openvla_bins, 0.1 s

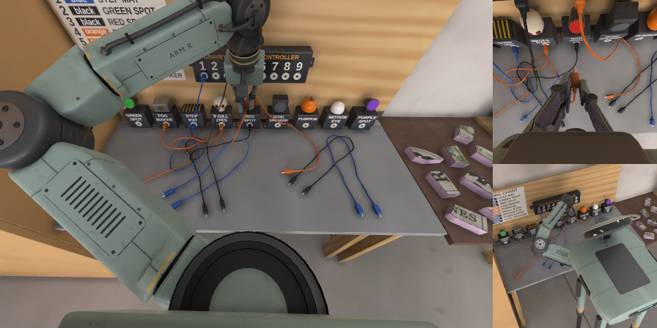R -1 -173 539, 2 36 93, 100 6 -4, 13. Base. Head 1 53. Camera 538, 0 -60 -80

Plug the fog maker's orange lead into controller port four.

121 110 132 128 128 128 1 128 128 128 128 128
